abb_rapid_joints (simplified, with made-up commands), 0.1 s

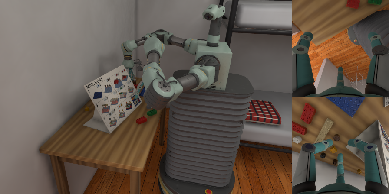R joints 99 30 -107 81 129 -95 -15, 573 -193 134, -1 0 -100, -2 100 0, 45, tips 0 -31 146, 26 16 146, -26 16 146. L joints 86 63 -55 140 -124 145 -67, 300 287 257, 0 0 -100, 0 -100 0, 142, tips 0 82 147, 71 -41 147, -71 -41 147. Torso joints 254. Base. Camera 131 1223 714, 19 -88 -44, -98 -22 2
T_ROB_R: MoveAbsJ [99.1,30.4,-107.5,80.7,128.9,-94.8,-14.6], v10, fine, tool0;
T_ROB_R: g_MoveTo 45.2;
T_ROB_R: Set_thumb [0.0,-30.9,146.4];
T_ROB_R: Set_index [26.2,15.5,146.2];
T_ROB_R: Set_middle [-26.1,15.5,146.3];
T_ROB_L: MoveAbsJ [86.1,63.3,-54.8,140.0,-123.8,144.9,-67.2], v10, fine, tool0;
T_ROB_L: g_MoveTo 142.1;
T_ROB_L: Set_thumb [0.0,82.0,146.6];
T_ROB_L: Set_index [71.1,-41.1,146.5];
T_ROB_L: Set_middle [-71.1,-41.0,146.5];
Set_torso [253.5];
Set_base [0.0,0.0,0.0];

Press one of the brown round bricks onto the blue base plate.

T_ROB_R: MoveAbsJ [93.7,27.8,-105.9,72.3,125.1,-92.5,-21.0], v400, fine, tool0;
T_ROB_R: g_MoveTo 45.5;
T_ROB_R: Set_thumb [0.0,-30.2,146.8];
T_ROB_R: Set_index [26.4,15.8,146.3];
T_ROB_R: Set_middle [-26.4,15.8,146.3];
T_ROB_L: MoveAbsJ [86.1,63.4,-54.8,140.0,-123.8,144.9,-67.2], v10, fine, tool0;
